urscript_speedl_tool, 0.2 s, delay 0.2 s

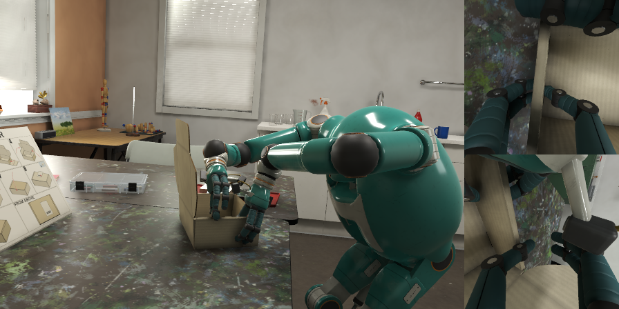R -18 290 961, 9 52 -85, 18 -85 -50, 25, tips 0 -19 144, 12 23 147, -12 23 146. L 46 373 1002, -34 92 -18, -33 7 94, 4, tips 0 10 141, 12 -11 143, -12 -11 144. Base. Camera 1144, 1 15 99, 100 -6 0

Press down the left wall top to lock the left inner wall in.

speedl(in_tool([0.001, -0.007, 0.006, 0.00, 0.00, 0.00]), a=5) # right
rq_move(146) # right
set_thumb([0.000, -0.005, 0.001]) # right
set_index([0.000, 0.000, 0.000]) # right
set_middle([0.000, 0.000, 0.000]) # right
speedl(in_tool([-0.001, 0.000, 0.003, 0.00, 0.00, 0.00]), a=5) # left
rq_move(254) # left
set_thumb([0.000, 0.000, 0.000]) # left
set_index([0.000, 0.000, 0.000]) # left
set_middle([0.000, 0.000, 0.000]) # left
set_base([0.000, 0.000, 0.00])
